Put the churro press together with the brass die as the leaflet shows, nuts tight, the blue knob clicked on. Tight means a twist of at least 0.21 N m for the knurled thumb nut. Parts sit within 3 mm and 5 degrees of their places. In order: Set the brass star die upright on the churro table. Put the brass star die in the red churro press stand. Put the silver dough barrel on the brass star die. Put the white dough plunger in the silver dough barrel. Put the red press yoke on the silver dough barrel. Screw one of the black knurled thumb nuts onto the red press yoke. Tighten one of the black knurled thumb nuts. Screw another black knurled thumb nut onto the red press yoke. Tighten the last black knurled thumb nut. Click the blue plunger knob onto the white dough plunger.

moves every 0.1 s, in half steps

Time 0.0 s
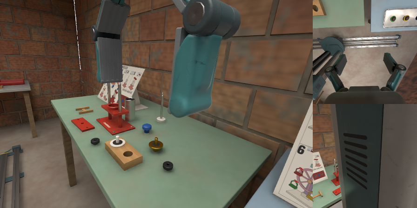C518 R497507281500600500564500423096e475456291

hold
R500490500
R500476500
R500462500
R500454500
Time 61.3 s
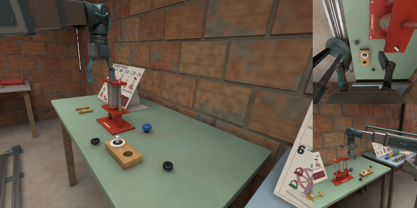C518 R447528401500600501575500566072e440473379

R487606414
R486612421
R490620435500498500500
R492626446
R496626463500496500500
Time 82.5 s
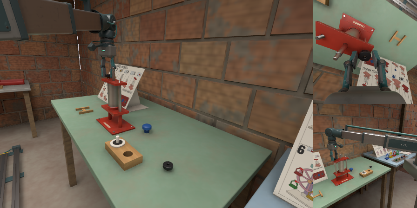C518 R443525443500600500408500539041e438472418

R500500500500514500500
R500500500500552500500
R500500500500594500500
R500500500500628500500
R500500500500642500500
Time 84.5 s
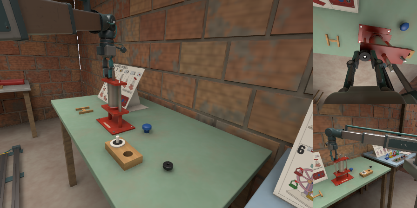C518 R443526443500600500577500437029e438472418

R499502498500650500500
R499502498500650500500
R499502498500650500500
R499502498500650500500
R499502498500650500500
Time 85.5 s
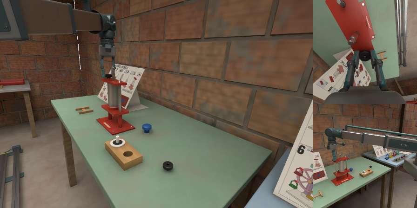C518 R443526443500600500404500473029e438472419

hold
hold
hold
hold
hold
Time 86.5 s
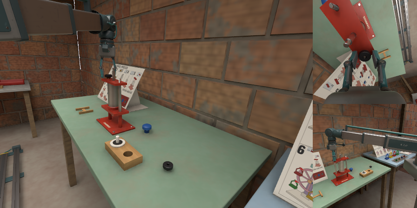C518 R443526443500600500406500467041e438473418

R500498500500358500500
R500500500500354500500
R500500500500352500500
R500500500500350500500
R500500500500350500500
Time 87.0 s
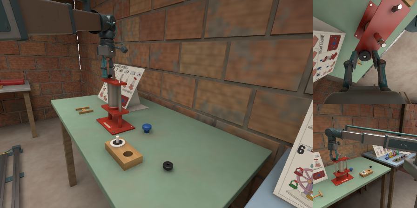C518 R442526443500600500479500402041e438472418

R500500500500350500500
R500500500500350500500
R500500500500350500500
R500500500500352500500
R500500500500352500500
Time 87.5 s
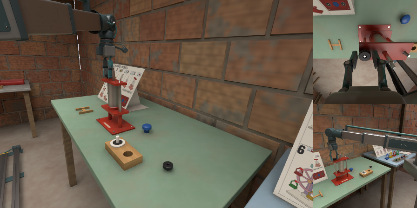C518 R442526442500600500574500433041e438472418

R500500500500352500500
R500500500500350500500
R500500500500350500500
R500500500500350500500
R500500500500350500500
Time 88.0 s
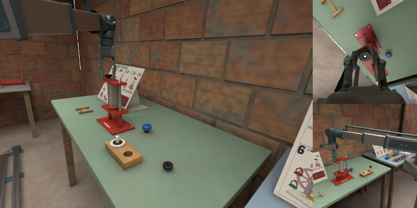C518 R442526443500600500595500530041e438472418

R500500500500350500500
R500500500500350500500
R500500500500352500500
R500500500500352500500
R500500500500350500500
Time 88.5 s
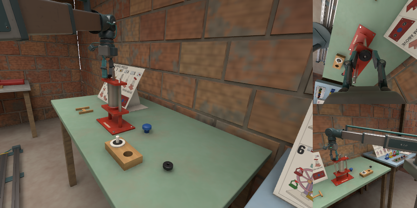C518 R442526443500600500523500597041e438472418

R500500500500350500500
R500500500500350500500
R500500500500350500500
R500500500500350500500
R500500500500358500500
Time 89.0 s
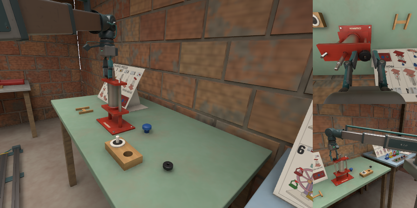C518 R442526443500600500427500569041e438472418

R500500500500398500500
R500500500500442500500
hold
hold
hold
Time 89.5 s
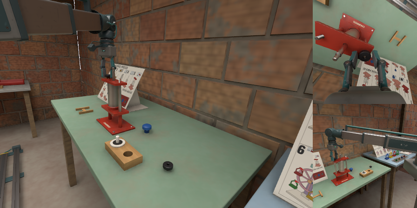C518 R442526443500600500408500539041e438472418

hold
R500500500500504500460
R500500500500514500500
R500500500500554500500
R500500500500596500500
R500500500500628500500
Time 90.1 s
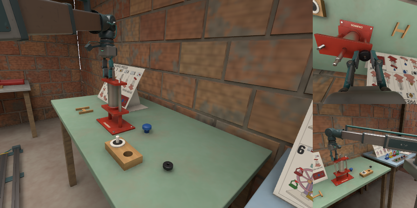C518 R442526443500600500425500567030e438472418

R500500500500642500500
R500500500500646500500
R500500500500648500500
R500500500500650500500
R500500500500650500500
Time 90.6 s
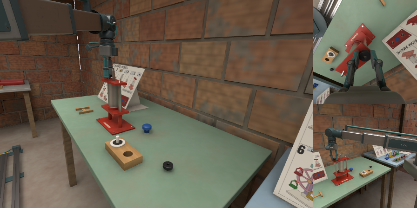C518 R442526443500600500507500600029e438472418

R500500500500650500500
R500500500500650500500
R502500499500650500500
R502500499500650500500
R501500497500650500500
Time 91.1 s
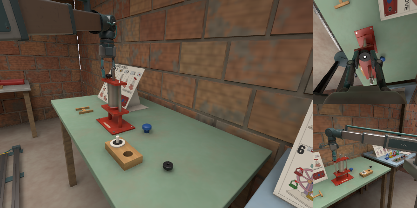C518 R443526443500600500594500534029e438472418

R499500498500650500500
R499500498500650500500
R499500498500650500500
R499500498500650500500
R499500498500648500500
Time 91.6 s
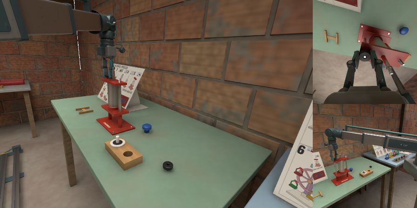C518 R443526443500600500577500436029e438473418

R499500498500648500500
R499500498500650500500
R499500498500650500500
R499500498500650500500
R499500498500650500500
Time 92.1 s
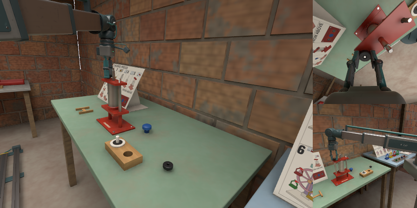C518 R443526443500600500484500401029e438473418

R497500499500650500500
R497500499500650500500
R497500499500650500500
R498500501500648500500
R498500501500642500500
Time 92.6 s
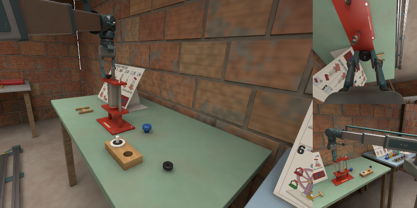C518 R443526443500600500407500464029e438473418

R500500500500604500500
hold
hold
hold
hold
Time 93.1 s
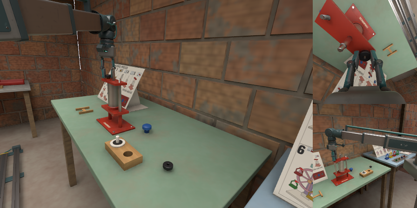C518 R443526443500600500400500498029e438473418

hold
R498500501500496500511
R498500501500486500500
R500500500500452500500
R500500500500414500500
R500500500500386500500
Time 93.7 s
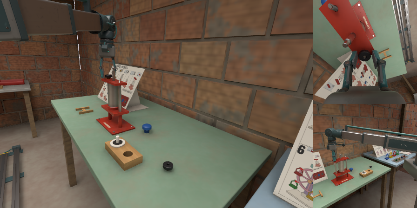C518 R442526443500600500405500469041e438473418

R500500500500372500500
R500500500500368500500
R500500500500366500500
R500500500500364500500
R500500500500364500500
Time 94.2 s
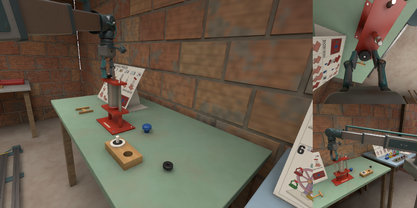C518 R442526443500600500467500406041e437473418

R500500500500364500500
R500500500500366500500
R500500500500366500500
R500500500500366500500
R500500500500364500500
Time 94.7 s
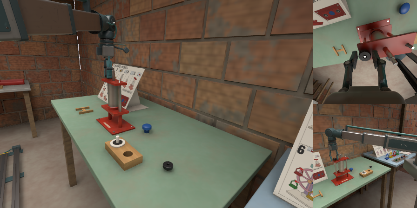C518 R442526443500600500557500418041e437473418

R500500500500364500500
R500500500500366500500
R500500500500366500500
R500500500500366500500
R500500500499372498500
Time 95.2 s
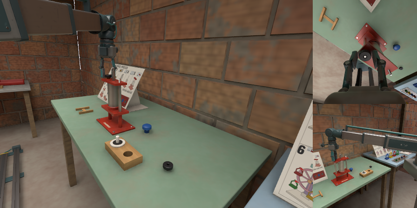C518 R442526443500600500600500497041e438473418

R500500500499406498500
hold
R500500500500478500500
hold
hold
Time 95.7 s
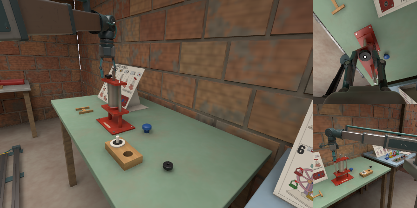C518 R442526443500600500596500529041e437473418

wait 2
R500500500500504500460
R500500500500514500500
R500500500500548500500
R500500500500584500500
R500500500500612500500
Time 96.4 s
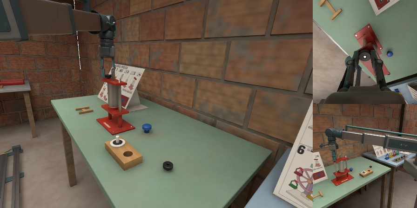C518 R443526443500600500599500516031e438473418

R500500500500624500500
R500502500500628500500
R500502500500630500500
R500502500501630502500
R500502500501632502500
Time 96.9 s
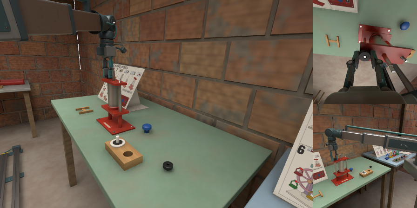C518 R443526443500600500570500429030e438473418

R500502500500632500500
R500502500500630500500
R499502498500630500500
R499502498500628500500
R499502498500616500500
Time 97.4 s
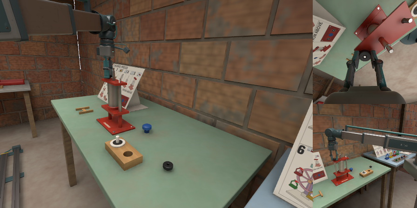C518 R443526443500600500487500401030e438473419

R499502498500602500500
R499502498502592499500
R500500500500582500500
R501500497500558500500
hold
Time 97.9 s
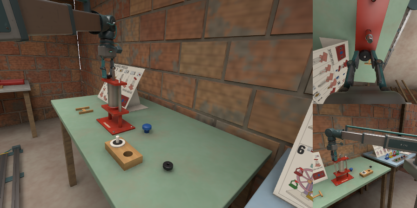C518 R442526443500600500433500426030e438473418

hold
R499500498
R499500498500506500500
hold
hold
R499500498500504500524
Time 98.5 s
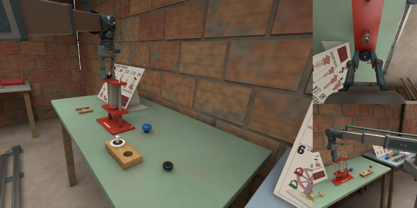C518 R443526443500600500429500429029e438473418

hold
hold
hold
hold
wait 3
R501492502
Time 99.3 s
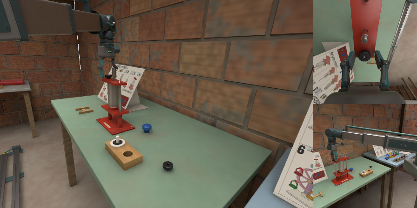C518 R442526442500600500428500431054e438473418

R500478500
R500452500
R500420500
R502400496500490500500
R507396493500470500500
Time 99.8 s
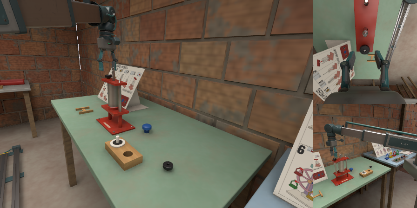C518 R442516443500600500429500430054e438463418

R514412482500452500500
R524440471500442500500
R539474452500436500500
R555508430500432500500
R571534413500428500500
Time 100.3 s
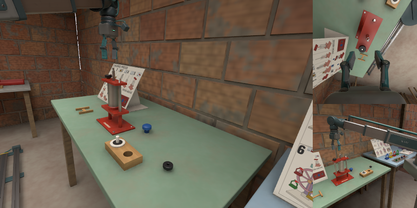C518 R448505436500600500460500408054e443454412

R577554405500428500500
R579566404499428498500
R579572404499430498500
R579572404499430498500
R578572402500430500500
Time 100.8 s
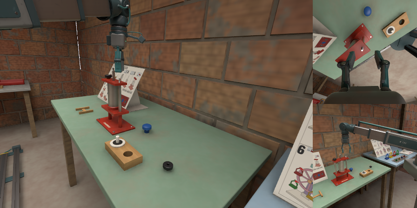C518 R462516418500600500504500400054e455465393

R578572402500428500500
R579572404500428500500
R579572404499428498500
R579572404499430498500
R578572402499430498500
